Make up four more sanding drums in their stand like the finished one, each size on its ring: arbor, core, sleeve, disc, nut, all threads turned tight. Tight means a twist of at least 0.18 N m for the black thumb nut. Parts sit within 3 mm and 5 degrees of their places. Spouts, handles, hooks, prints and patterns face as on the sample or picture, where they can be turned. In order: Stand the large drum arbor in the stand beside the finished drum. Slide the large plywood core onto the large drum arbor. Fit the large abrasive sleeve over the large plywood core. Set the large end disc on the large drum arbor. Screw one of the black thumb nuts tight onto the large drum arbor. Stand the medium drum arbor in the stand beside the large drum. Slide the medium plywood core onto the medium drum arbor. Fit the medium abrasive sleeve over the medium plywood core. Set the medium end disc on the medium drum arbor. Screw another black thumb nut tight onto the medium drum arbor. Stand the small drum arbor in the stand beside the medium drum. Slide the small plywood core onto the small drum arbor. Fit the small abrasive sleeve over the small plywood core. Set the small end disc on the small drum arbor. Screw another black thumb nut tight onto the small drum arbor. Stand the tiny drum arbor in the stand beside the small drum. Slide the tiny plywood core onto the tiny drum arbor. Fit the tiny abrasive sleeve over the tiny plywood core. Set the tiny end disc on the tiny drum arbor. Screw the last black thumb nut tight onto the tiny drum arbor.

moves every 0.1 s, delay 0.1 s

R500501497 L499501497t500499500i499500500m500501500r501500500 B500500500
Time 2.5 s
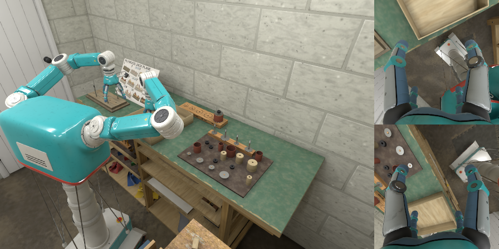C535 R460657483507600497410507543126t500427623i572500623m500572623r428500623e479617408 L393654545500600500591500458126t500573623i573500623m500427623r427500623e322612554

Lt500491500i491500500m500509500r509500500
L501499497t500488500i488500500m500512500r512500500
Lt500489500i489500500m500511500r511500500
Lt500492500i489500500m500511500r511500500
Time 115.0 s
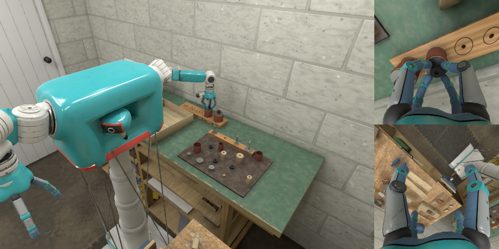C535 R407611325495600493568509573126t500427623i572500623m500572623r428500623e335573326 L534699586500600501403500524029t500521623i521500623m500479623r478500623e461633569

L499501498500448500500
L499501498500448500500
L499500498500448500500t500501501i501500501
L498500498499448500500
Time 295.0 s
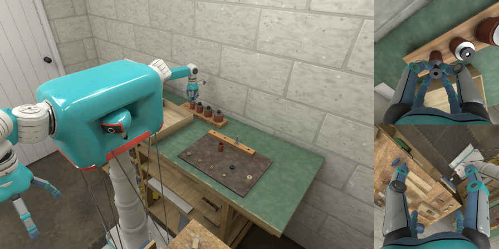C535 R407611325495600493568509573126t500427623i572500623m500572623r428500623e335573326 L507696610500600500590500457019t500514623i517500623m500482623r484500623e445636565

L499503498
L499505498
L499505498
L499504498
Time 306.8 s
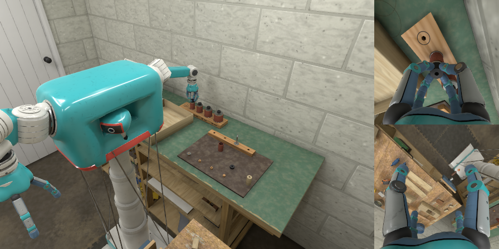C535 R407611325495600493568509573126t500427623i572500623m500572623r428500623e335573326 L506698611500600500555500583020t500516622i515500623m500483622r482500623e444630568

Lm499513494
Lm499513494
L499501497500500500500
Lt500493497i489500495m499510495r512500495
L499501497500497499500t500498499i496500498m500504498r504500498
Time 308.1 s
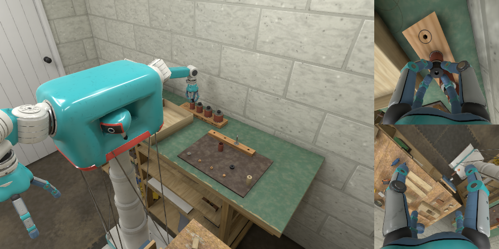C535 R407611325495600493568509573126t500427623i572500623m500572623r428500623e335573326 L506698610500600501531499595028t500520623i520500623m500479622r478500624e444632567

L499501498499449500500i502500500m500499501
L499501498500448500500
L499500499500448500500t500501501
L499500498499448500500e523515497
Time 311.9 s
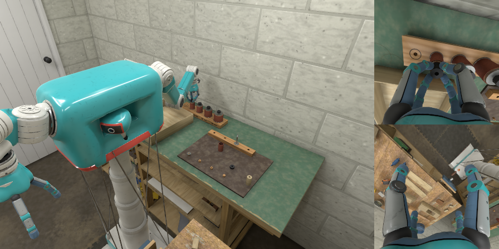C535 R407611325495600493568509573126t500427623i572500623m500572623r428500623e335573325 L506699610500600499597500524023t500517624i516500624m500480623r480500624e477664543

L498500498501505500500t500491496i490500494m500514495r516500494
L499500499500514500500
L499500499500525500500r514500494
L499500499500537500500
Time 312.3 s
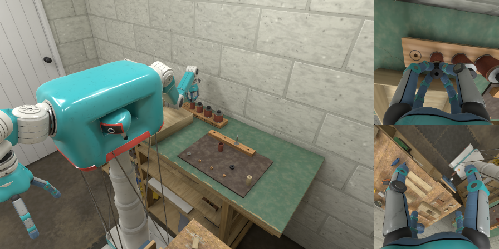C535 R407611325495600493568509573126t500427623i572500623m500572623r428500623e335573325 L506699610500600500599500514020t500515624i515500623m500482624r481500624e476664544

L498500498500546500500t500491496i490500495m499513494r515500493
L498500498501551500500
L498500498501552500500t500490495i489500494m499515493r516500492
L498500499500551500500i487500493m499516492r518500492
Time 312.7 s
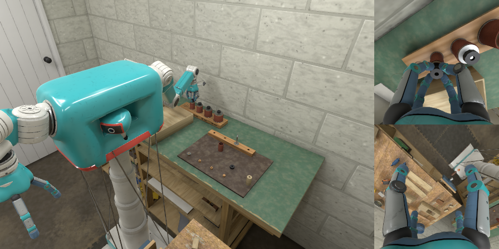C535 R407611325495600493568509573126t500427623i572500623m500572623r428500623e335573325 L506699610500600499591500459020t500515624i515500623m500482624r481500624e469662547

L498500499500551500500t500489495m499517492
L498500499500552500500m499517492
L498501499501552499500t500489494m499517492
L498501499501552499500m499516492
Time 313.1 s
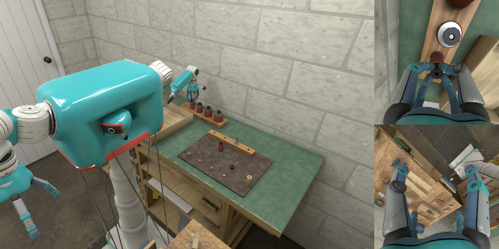C535 R407611325495600493568509573126t500427623i572500623m500572623r428500623e335573326 L506699610499600499527499404020t500515623i515500623m500482623r481500624e461658551

L498500500500552500500i487499493m499516492r518499491
L499501500500552500500i487499493m499516492r518499491
L499501500501551500500i487499493m498516492r518499491
L499500500501552499500m498516492r518499492
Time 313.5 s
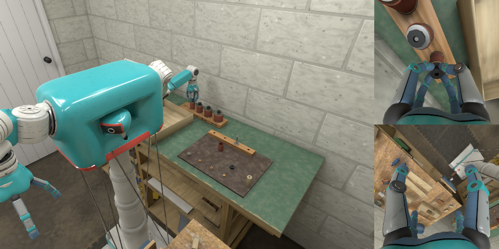C535 R407611325495600493568509573126t500427623i572500623m500572623r428500623e335573326 L506699610499600499451499413020t500515623i515500623m500482623r481500624e455653556

L499501500500552499500m498516492r518499492
L500501499500552500500i487499493m498516492r518499491
L500501499501552500500i487499493m498516492r518499491
L500501499501552499500i487499494m498516492r518499492
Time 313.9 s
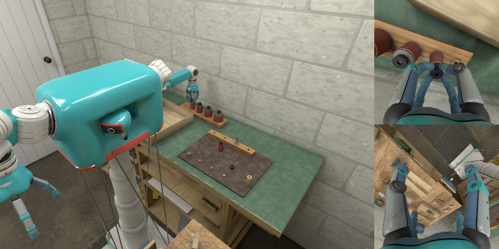C535 R407611325495600493568509573126t500427623i572500623m500572623r428500623e335573326 L506699610499600500407499463020t500515623i515500623m500482623r481500624e450647560

L500501499500551500500i487499494m498516492r518499492
L500501499500551500500i487499494m498517492r518499492
L500501498500552500500i487499493m498517492r518499491
L500501498500552500500i487499493m498517492r518499491
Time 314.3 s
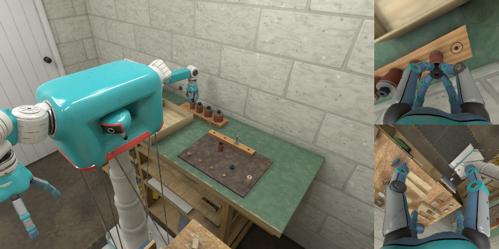C535 R407611325495600493568509573126t500427623i572500623m500572623r428500623e335573326 L506699610499600500408499539020t500515623i515500623m500482623r481500624e447640563

L500501498500552499500i487499493m498517492r518499491e517493507
L500501498500552499500t499490495i487499493m498517491r518499491
L500501497501552500500i487499494m498517492r518499491
L499501497501551500500i488499494m497517492r518499491
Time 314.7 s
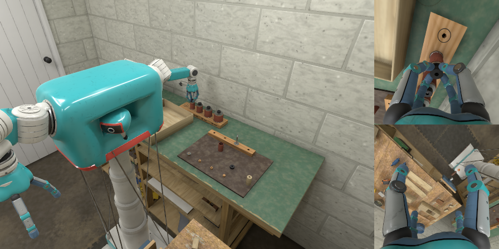C535 R407611325495600493568509573126t500427623i572500623m500572623r428500623e335573326 L506699611500600500472500596020t500515623i515500622m500482623r482500624e445636565

L499501497500552500500i488499494m497517492r518499491
L499501498500552500500i488499494m497517492r518499491
L499501498500549500500i488499494m497517492r518499491
L499501497500529500500i488499494m497517492r518499491
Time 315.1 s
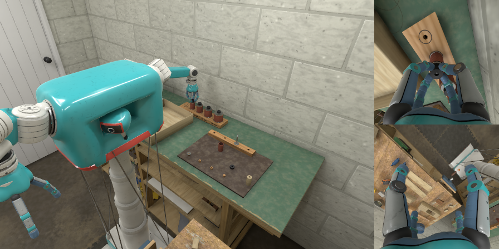C535 R407611325495600493568509573126t500427623i572500623m500572623r428500623e335573326 L506698611500600500548500588020t500515623i515500623m500482623r482500624e444630568

L498501497500510500500t499492496i490499495m497515493r516499492
Lt499493497i492499496m497513494r514499493
Lt499492496i490499495m497515493r516499492
Lt500493497i492499496m498512494r513499494
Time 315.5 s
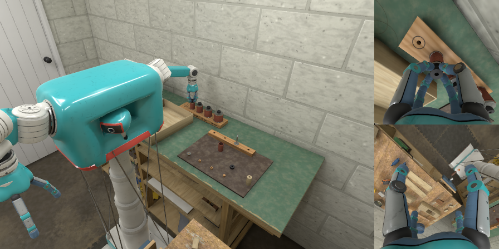C535 R407611325495600493568509573126t500427623i572500623m500572623r428500623e335573326 L506698611500600500569500572020t500515623i515500623m500482623r481500624e444629568

L499501498500497500500t500497499i497500499m499504499r505500499
L499501498500495500500t500501500i501500500m500499500r499500500
L499501498500496500500t500502500i502500500m500498500r498500500
L499501497500497500500t500503500i503500500m500497500r497500500
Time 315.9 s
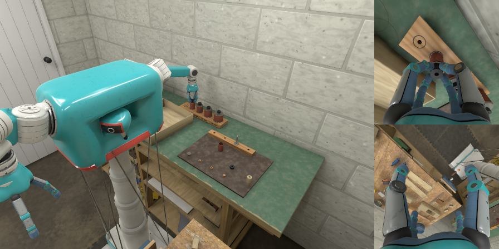C535 R407611325495600493568509573126t500427623i572500623m500572623r428500623e335573326 L506698611500600500566500575023t500517624i516500623m500480624r480500624e444629568

L499501497500490500500t500504500i504500500m500496500r496500500
L499501498500479500500i504500500e519512499
L499500498500466500500m500499500
L499500498500454500500t500502500r500500499
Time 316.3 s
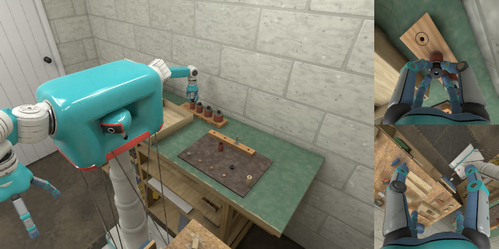C535 R407611325495600493568509573126t500427623i572500623m500572623r428500623e335573326 L506699611500600500547500588030t500521623i520500623m500477624r476500624e444630568

L499500498500449500500r501500499
L499501498500448500500i501500500
L498500498500448500500r501500500
L499500498499448500500e523515497
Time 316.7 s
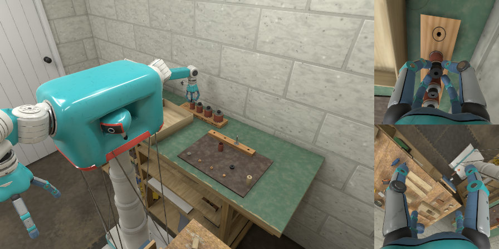C535 R407611325495600493568509573126t500427623i572500623m500572623r428500623e335573326 L506699611500600501482499598032t500522624i521500623m500477624r477500623e445634566

L499500498499449500500
L499501498500448500500
L499500498500448500500
L499500498500448500500
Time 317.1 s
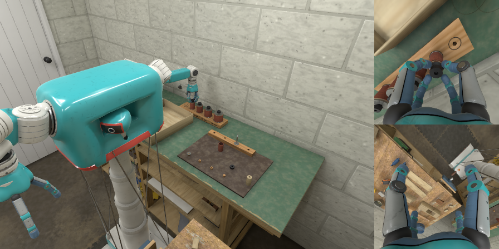C535 R407611325495600493568509573126t500427623i572500623m500572623r428500623e335573326 L506699611499600500413499549032t500522624i522500623m500477624r478500623e446640563

L499500498500448500500e525514496
L499500498500448500500
L500500498499449499500
L499500498500449499500
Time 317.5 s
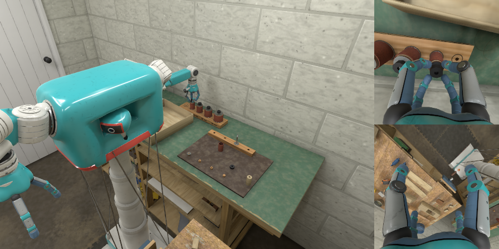C535 R407611325495600493568509573126t500427623i572500623m500572623r428500623e335573326 L506699611499600500402499482032t500522624i522500623m500477624r478500623e449646560

L499500498500448500500
L499500498499448500500
L499500498499448500500
L499500498500449500500
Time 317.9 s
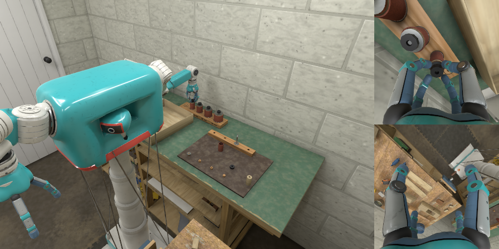C535 R407611325495600493568509573126t500427623i572500623m500572623r428500623e335573326 L506699611500600499451499413032t500522624i522500623m500477624r478500623e453651557

L500500498500449500500
L500500498500448499500e530507496
L499500499500448500500
L499500498500449500500
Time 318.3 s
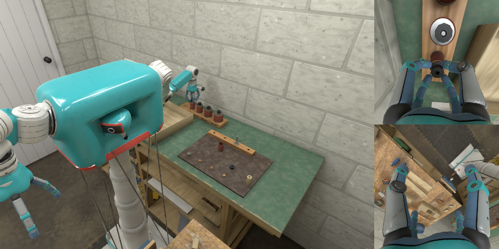C535 R407611325495600493568509573126t500427623i572500623m500572623r428500623e335573326 L506699611500600500518500402032t500522624i522500623m500477624r478500623e459657553

L499499498500449499500
L499499498500448499500
L499500499499449500500
L499500499499449500500
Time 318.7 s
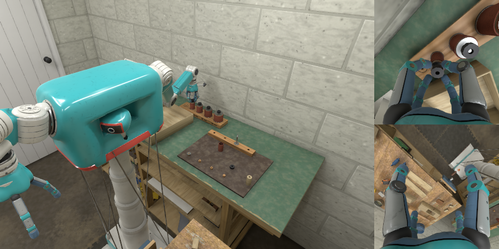C535 R407611325495600493568509573126t500427623i572500623m500572623r428500623e335573326 L506699610501600500582499443032t500522624i522500623m500477624r478500623e466661548

L500499499500448500500
L499499498500452500500
L499500498500471500500
L499500498500490500500
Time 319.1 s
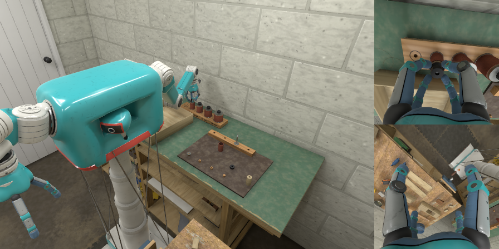C535 R407611325495600493568509573126t500427623i572500623m500572623r428500623e335573326 L506699610500600499598500521032t500522624i522500623m500477624r478500623e475663544

hold
hold
L499500499t500495500i496500501m500505500r505500500
L499501499t500494500i496500501m500506500r506500500
Lt500494500i495500500m500506500r506500500
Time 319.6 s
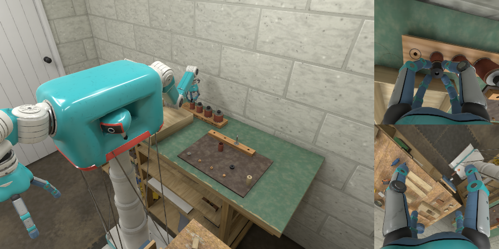C535 R407611325495600493568509573126t500427623i572500623m500572623r428500623e335573326 L506699610500600499597500525031t500522624i522500623m500477624r478500623e476664544

Lt500494499i493500499m500507499r501500499
Lt500499499i493500499m500501499
Lt500498499i498500499m500503498r503500499
L499500498501502500500t500494498i494500497m500509496r510500497
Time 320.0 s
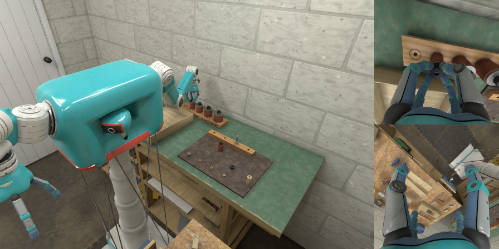C535 R407611325495600493568509573126t500427623i572500623m500572623r428500623e335573326 L506699610500600499597500524022t500516624i517500624m500481624r481500624e476664544

L499500498501505500500t500491496i490500495m500515494r515500494
L499500499500514500500m500514494
L499500499500525500500i489500495
L499500498500537500500t500492496
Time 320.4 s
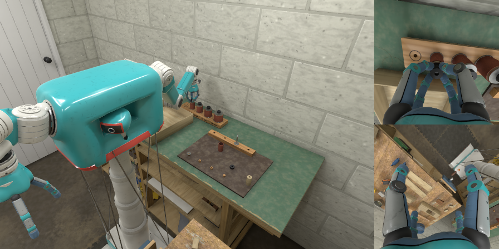C535 R407611325495600493568509573126t500427623i572500623m500572623r428500623e335573326 L506699610500600500599500514020t500515623i516500623m500482624r482500623e475664544

L498500498500546500500t500491496i489500494m500514494
L498500499500550500500i488500494m500515493r514500494
L499500499500551499500
L499500499500551499500t500490495i487500494m499516493r516500493
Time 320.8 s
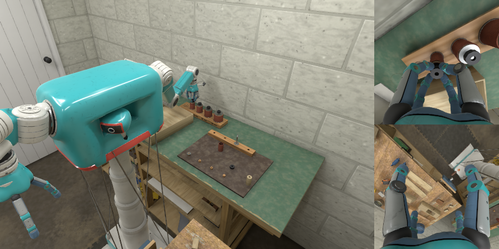C535 R407611325495600493568509573126t500427623i572500623m500572623r428500623e335573326 L506699610500600499587500451020t500515623i515500623m500482624r482500623e468662548

L498500499501552500500t500489495i486500493m499517492r517500492
L498500499501552500500m499517492
L499500499500552500500m499516492
L499500499500552500500m499516492
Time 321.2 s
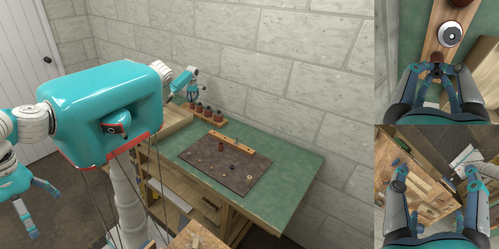C535 R407611325495600493568509573126t500427623i572500623m500572623r428500623e335573326 L506699610500600500536500407019t500516623i515500623m500483624r483500623e460658552

L499500499501551500500
L499500499501551499500
L499500499500551499500
L499500499500552500500
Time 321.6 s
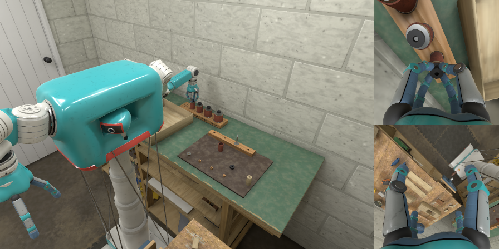C535 R407611325495600493568509573126t500427623i572500623m500572623r428500623e335573326 L506699610499600500451499413019t500515623i516500623m500483624r483500623e454652556

L499500499501552500500
L499501499501551500500
L499501499500551500500
L500501499500552500500
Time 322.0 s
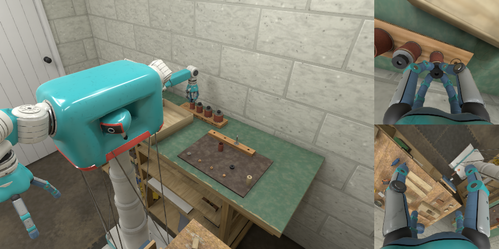C535 R407611325495600493568509573126t500427623i572500623m500572623r428500623e335573326 L506699610499600500404499472019t500515623i516500623m500483624r483500623e449646560

L500501499500552499500
L499501498500552499500
L499501498501552500500e515492508
L500501498501552500500
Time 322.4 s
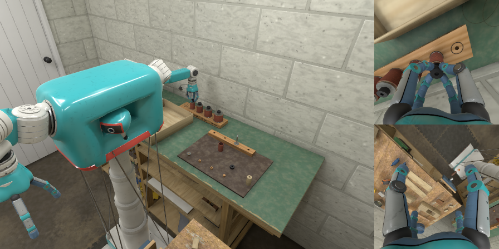C535 R407611325495600493568509573126t500427623i572500623m500572623r428500623e335573326 L506699610500600500412500548019t500515623i516500623m500483624r483500623e446640563

L500501498500551500500
L500501498500552499500
L499501498500552499500
L499501498500551500500
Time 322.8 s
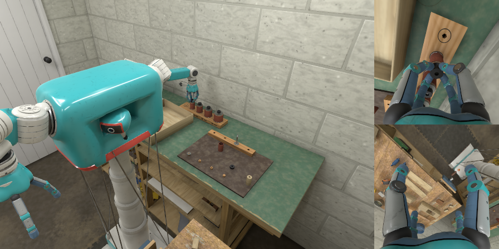C535 R407611325495600493568509573126t500427623i572500623m500572623r428500623e335573326 L506699611500600500462499593019t500515623i516500623m500483624r483500623e445635565

L499501498500551500500
L499501497501552500500t500489494m499516492
L499501497501549500500m499516492
L499501497500530500500m499516492
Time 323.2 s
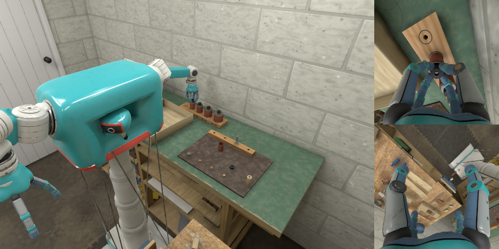C535 R407611325495600493568509573126t500427623i572500623m500572623r428500623e335573326 L506699611500600500538500592019t500515623i516500623m500483624r483500623e444630568

Lm499516492
Lm499516492
L499501497500500500500m499516492
Lt500492496i489500495m499513494r512500494
L499501498500497500500t500497499i496500499m500504499r504500499
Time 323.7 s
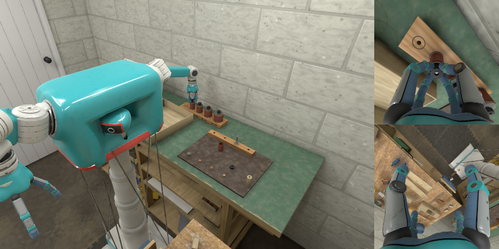C535 R407611325495600493568509573126t500427623i572500623m500572623r428500623e335573326 L506699611500600500569500573019t500515623i516500623m500483624r483500623e444628568

L499501498500495500500t500501500i501500500m500499500r499500500e519510500
L499501497500496500500t500502500i502500500m500498500r498500500
L499501497500497500500t500503500i503500500m500497500r497500500
L499501498500490500500t500504500i504500500m500496500r496500500
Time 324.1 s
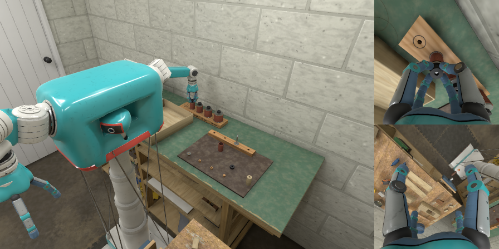C535 R407611325495600493568509573126t500427623i572500623m500572623r428500623e335573326 L506699611500600500565500576023t500517624i518500623m500481624r481500624e444630568

L498500498500480500500t500504500i504500500
L498500498500466500500
L499500498499454499500m500499500
L499500498499449499500m500500499
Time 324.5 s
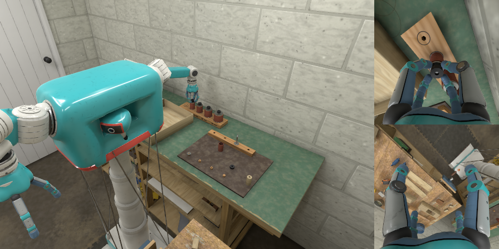C535 R407611325495600493568509573126t500427623i572500623m500572623r428500623e335573326 L506699610500600501539500592031t500522624i521500623m500478624r478500624e444631567

L499500498500449500500
L499500498500448500500e522516497
L499500498500448500500
L499501498499448500500r500500499
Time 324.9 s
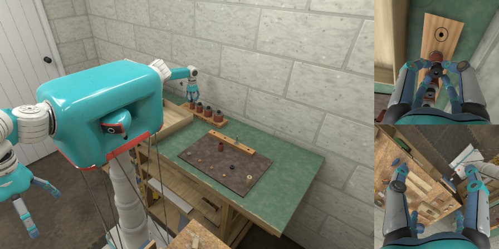C535 R407611325495600493568509573126t500427623i572500623m500572623r428500623e335573325 L506699611500600501464500593031t500522623i522500623m500478623r477500624e445636565

L499500498499449500500
L499500498500449500500
L499500498500448500500
L499500498499448500500
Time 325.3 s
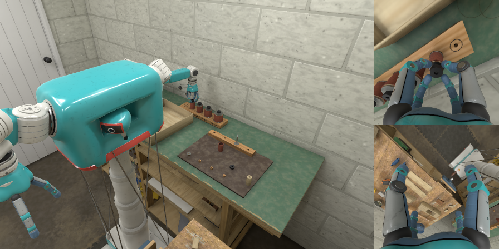C535 R407611325495600493568509573126t500427623i572500623m500572623r428500623e335573326 L506699611500600501409499541031t500522623i522500623m500478623r478500623e447641563

L499500498499448500500e526514496
L499500498500448500500
L500501498500449500500
L499500498500449500500
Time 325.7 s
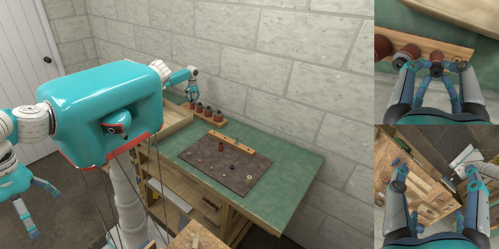C535 R407611325495600493568509573126t500427623i572500623m500572623r428500623e335573326 L506699611499600500407499463031t500522623i522500623m500478623r478500623e450647559

L499500498500448500500
L499500498500448499500
L499500498499448499500
L500500498499448500500
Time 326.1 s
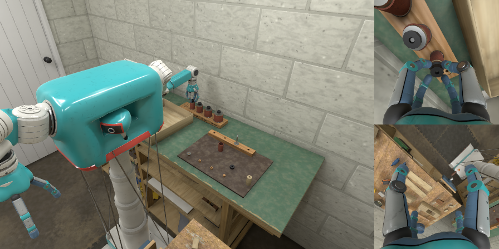C535 R407611325495600493568509573126t500427623i572500623m500572623r428500623e335573326 L506699611500600500460500408031t500522623i522500623m500478623r478500623e454653556

L500500498500449500500
L499500498500449500500
L499500498500449500500
L499499498500449500500
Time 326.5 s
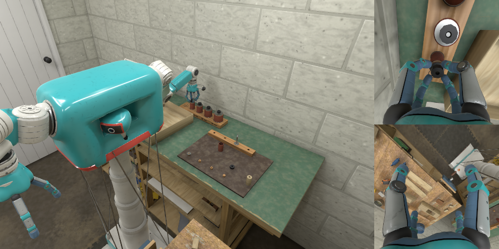C535 R407611325495600493568509573126t500427623i572500623m500572623r428500623e335573326 L506699611500600499537500407031t500522623i522500623m500478623r478500623e460658552

L499499499500448499500
L499500499500448499500
L499500498500449500500
L499499498499448500500
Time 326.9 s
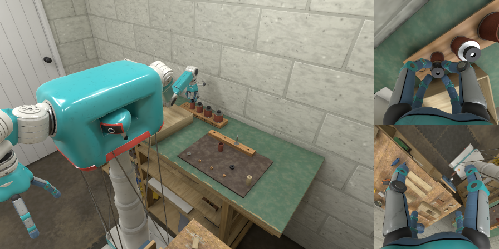C535 R407611325495600493568509573126t500427623i572500623m500572623r428500623e335573326 L506699611500600500587499451031t500522623i522500623m500478623r478500623e467662548

L500499499500452499500
L499500499500470500500
L499500498
hold
